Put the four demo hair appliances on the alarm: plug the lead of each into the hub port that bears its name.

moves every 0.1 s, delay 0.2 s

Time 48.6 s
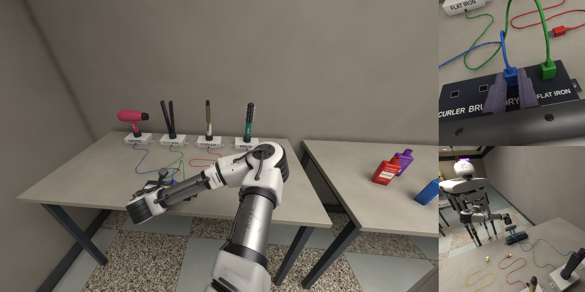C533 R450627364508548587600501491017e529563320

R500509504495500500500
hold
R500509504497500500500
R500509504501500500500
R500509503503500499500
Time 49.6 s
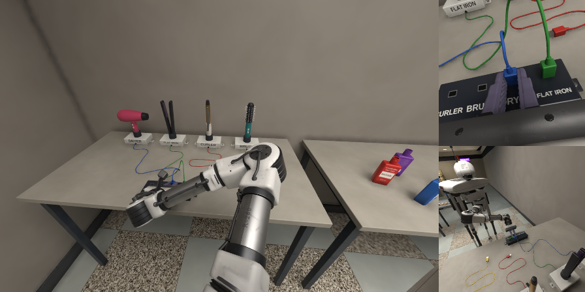C533 R450627364508546588600501490017e528564320

R500502501496500500500
R500501501
hold
hold
R500500501499500500500
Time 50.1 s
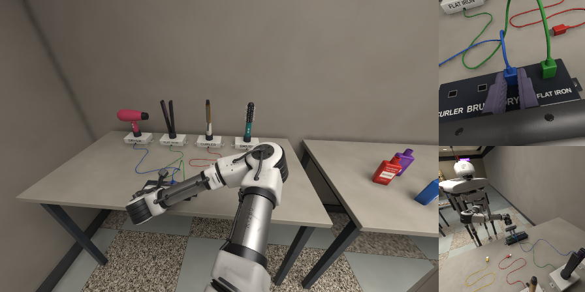C533 R450627364508549587600501490017e529563319

R500499500
hold
hold
R499499500500501500523
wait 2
R500499500499500500500
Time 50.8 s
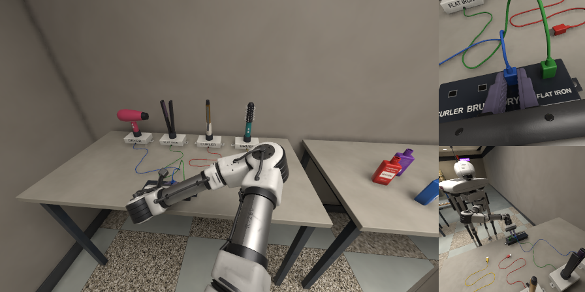C533 R450627364508549587600500490017e529563319

hold
hold
R500501500
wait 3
R500491493499501500500
R500481487496504501500
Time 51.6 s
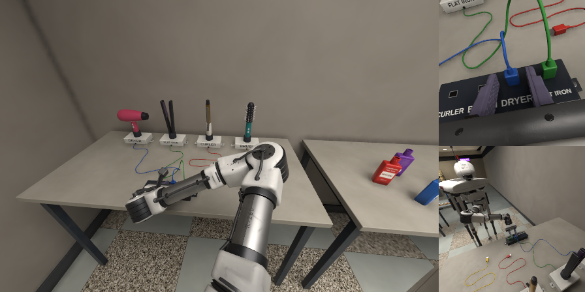C533 R450627364508550586600500490040e529563319

R501477486492508502500
R502478488488511502500
R503478491486513503500
R504477494486513504500
R505477498486513504500
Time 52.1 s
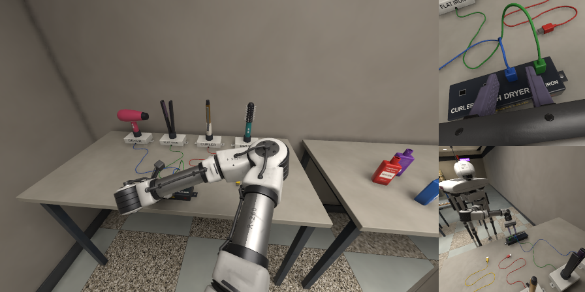C533 R450619359516559579598501480040e529560318

R506477501486514505500e500493498
R507478503486514506500
R509480506487513506500
R512484510488513507500e504497497
R514487513488513508500e505490494
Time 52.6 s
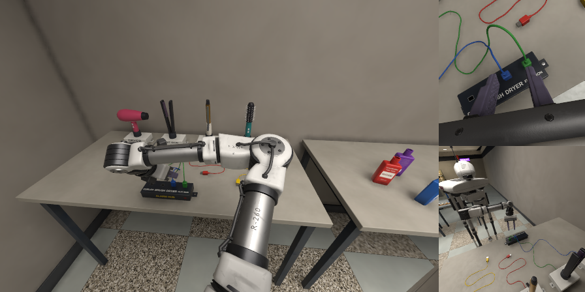C533 R453606358527579555590501456040e528557318

R515490514488513508500e506491494
R515492515489513509500
R515496516489513510500
R515498517489513510500
R515500517490514510500
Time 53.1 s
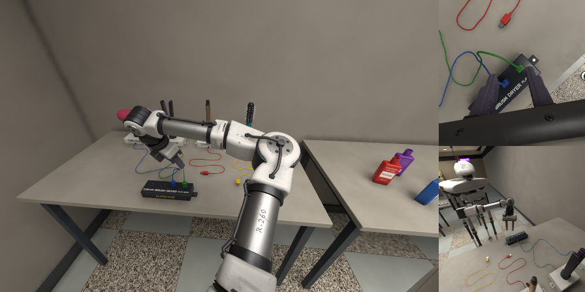C533 R460600364524592530577500436040e531555316

R515501517491514511500e506503498
R515501518492513511500e507497495
R514500518492513512500e505502498
R514503518492513512500e505510500
R514505518493513513500e506514501
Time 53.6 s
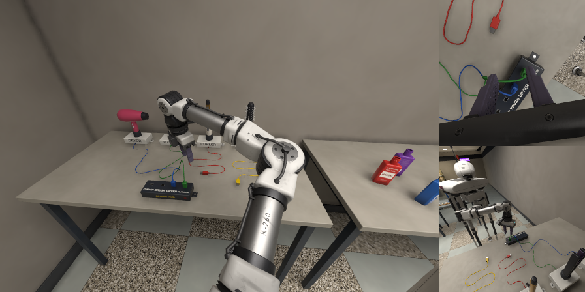C533 R469600373510599507558500419040e534558315

R513507518494513513500
R512508518495513513500
R512510518495513513500
R512511517496513514500
R511514517497514514500
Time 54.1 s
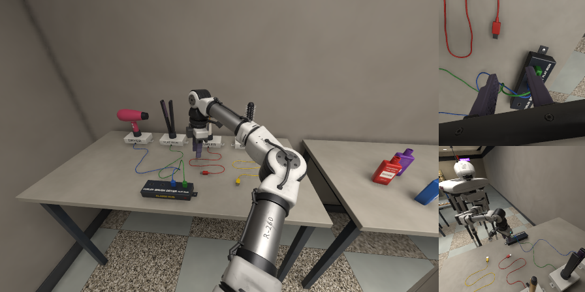C533 R476602383486599495537500407040e537566316

R510516516497514514500
R508517515497513515500e511522496
R508518514498513515500e513526493
R508519513500513514500
R508521511500513513500
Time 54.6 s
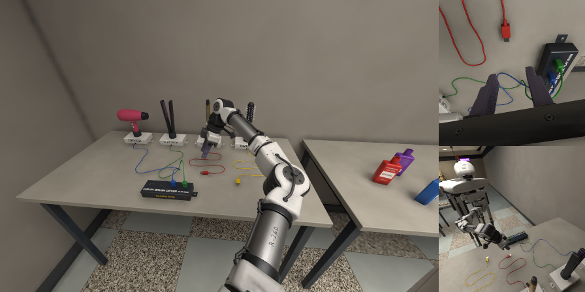C533 R481610392460591495513500401040e542578315

R509525504500509510500
R510529495500505506500
R506522487
R501512483500501501500
R499504488
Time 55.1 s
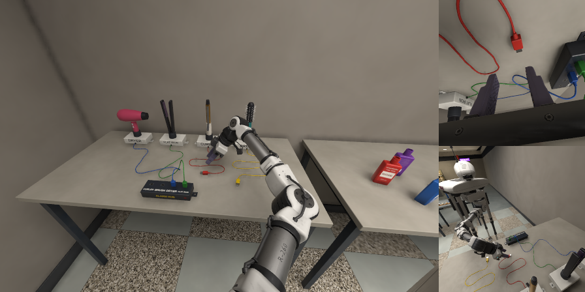C533 R485623395442581503494500400040e550593309

R500502495500500500500
hold
R500500500
hold
hold
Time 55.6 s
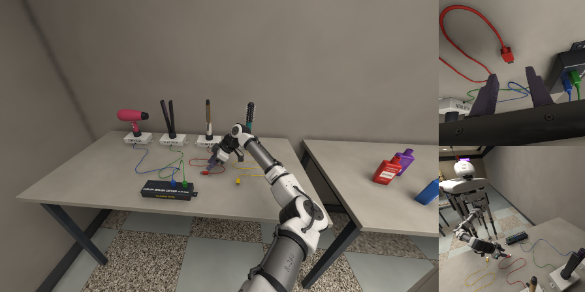C533 R486626390441581504493500400040e554597305

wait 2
R497508502500498500500
R494517504500497500500
R492523504500496500500
R493523503500497500500e494507503
R494520502
R496515501
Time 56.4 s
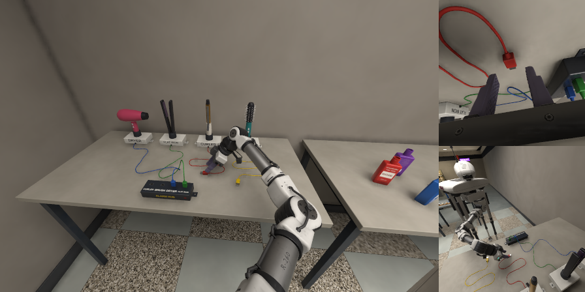C533 R484632391441581501497500400040e551599307

R498510500
hold
hold
R500499500500500500460
hold
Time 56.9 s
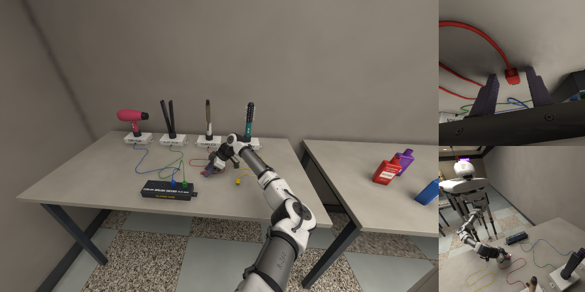C533 R482639391441581501498500400040e550602307

hold
hold
hold
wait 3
R498490499500497498500
R497478497501495495500
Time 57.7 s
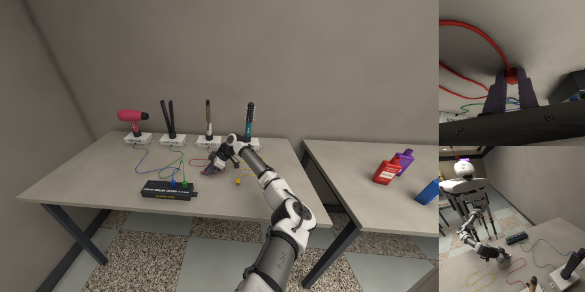C533 R482639391441581501499500400017e550602307

R498471496501492491500
R499469495501489488500e489464515
R498468495501487486500
R498468495502486486500
R498468496503487486500
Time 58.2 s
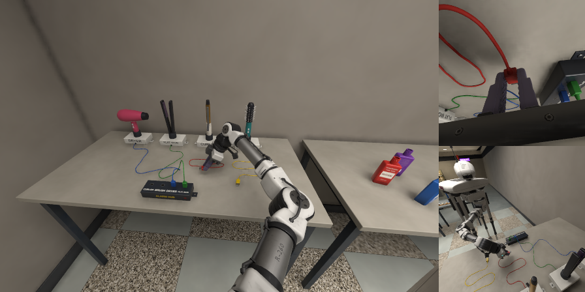C533 R481628390451587495510500400017e547592311

R498468496503487486500
R495469494504487486500e485468506
R492471493505487487500e487469503
R487475490506487487500
R482479487506487487500
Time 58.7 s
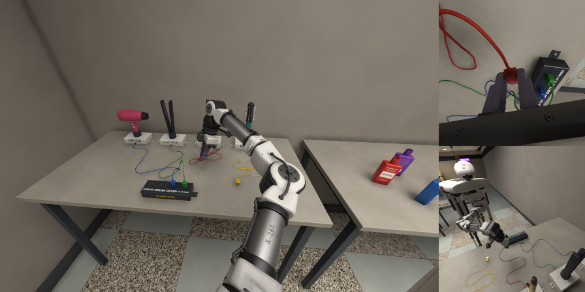C533 R480610388477597492534500406017e539574316

R478485486506487488500
R477489485506487488500
R476495484507487489500e489484501
R474498483508487489500
R474499484509487490500
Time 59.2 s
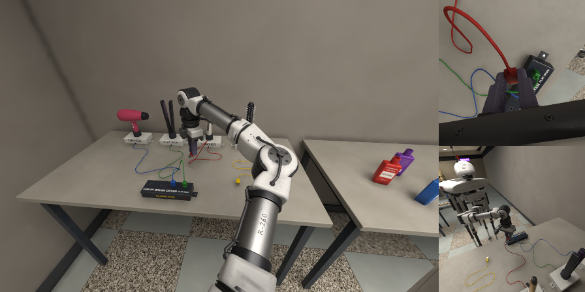C533 R470600381501600500556500417017e532563318

R473499484509487490500
R473499484510487490500
R473500484510487491500e486486501
R473500485511487492500
R473499485511487492500
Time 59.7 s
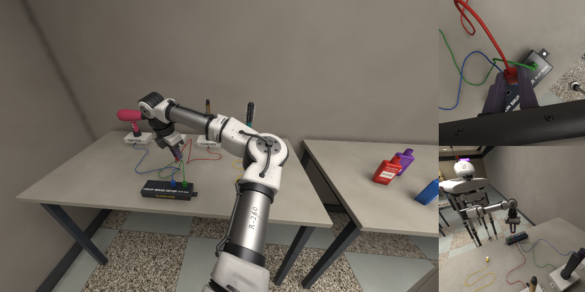C533 R456599372518596519574500433017e525556319

R472499485511487492500
R472500485512487493500
R472503485512487494500e482490501
R472506486512487494500e482491501
R474512488513487495500e482495502
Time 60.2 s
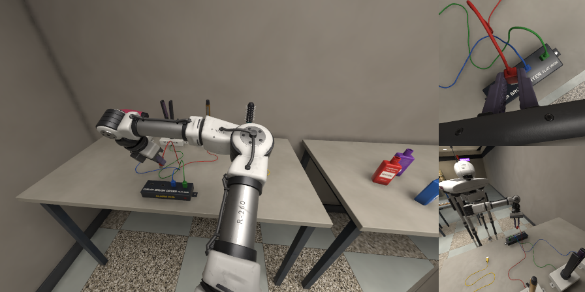C533 R442599364524587544588500453017e517551320

R476517491513486496500
R482523496513487496500
R487528502513487497500e494515507
R491527509513488498500e500524509
R495522514511489498500e503521507
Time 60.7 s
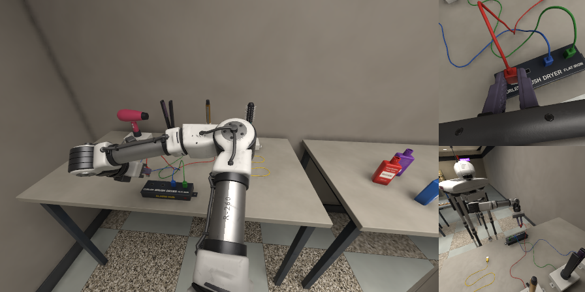C533 R429606359517571568597500475017e508549321

R498516516507493499500
R500511515
R501506509
R501502503500500500500
hold
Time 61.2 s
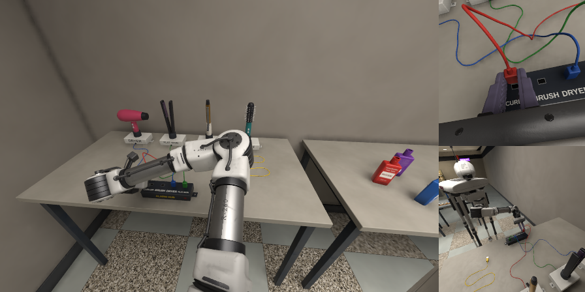C533 R426617365507559581600500491017e509558324

hold
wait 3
R499504499
R498509497
R497511496
R498509497
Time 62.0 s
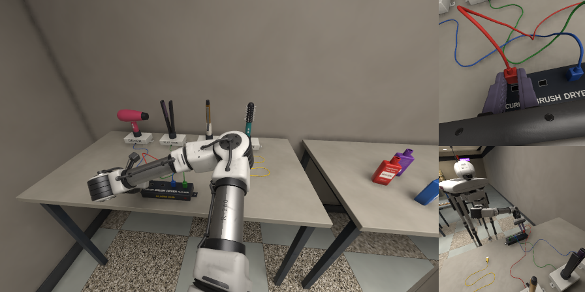C533 R426619366508559581600500491017e509558324

R499508499
R499508501
R499507503
R499505503
R500506501
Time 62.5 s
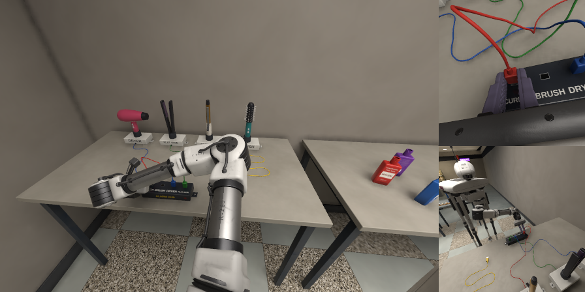C533 R425623365508559581600500491017e507561325

R500507500
hold
hold
hold
R500507501
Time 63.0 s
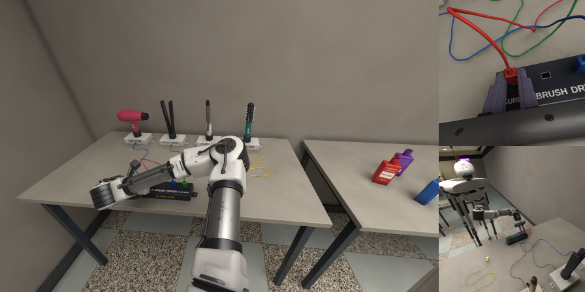C533 R425625366508558581600500491017e507563326

R500511501
R500513502
R500514503
R500516504
R500516504
hold
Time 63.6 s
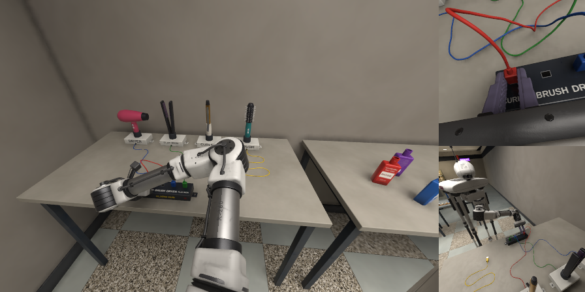C533 R425626366508557582600500491017e506564327

hold
R500508502
R500504501
R500503501
hold
hold
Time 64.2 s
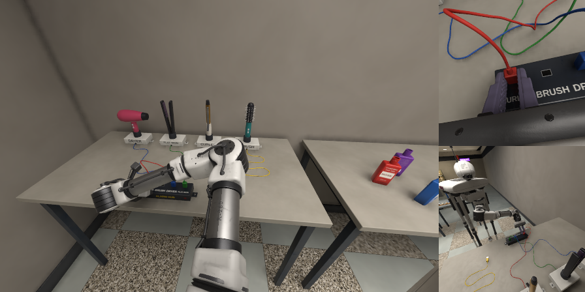C533 R425627366508557582600500491017e506564326

R500501500
R500500500
hold
R500499500
hold
hold
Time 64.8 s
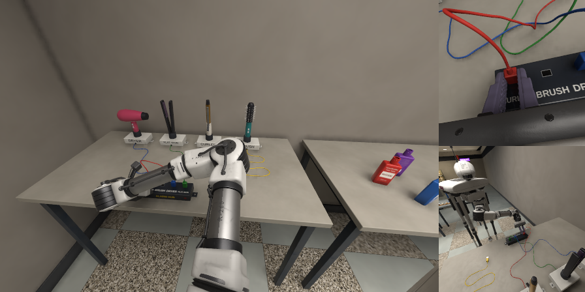C533 R425627366507559581600500491017e507564326

R499499499500500499523
hold
hold
hold
hold
hold
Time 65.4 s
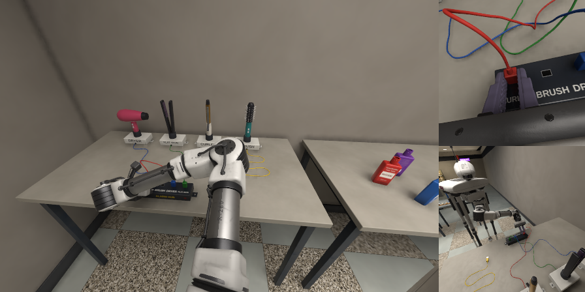C533 R425627365508558581600500491017e507564326

R501501501
hold
hold
hold
R499489492498500501500
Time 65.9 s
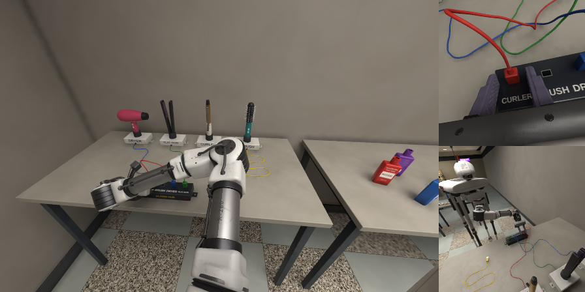C533 R425627366508559581600499491040e507564326

R499476484496500501500e504484495
R503463482491500501500e511477491
R508456486487501501500
R516454494484501501500
R523458501483501502500
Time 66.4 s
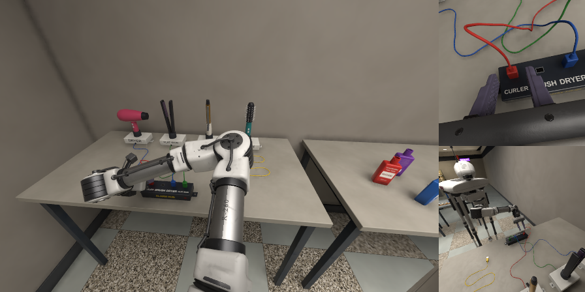C533 R426615360507566575600500491040e509558324

R535470506484501502500
R544482509484501502500e542501485
R550492511484501502500e542506484
R551498512484501502500e539512485
R551501512484501502500e534514486
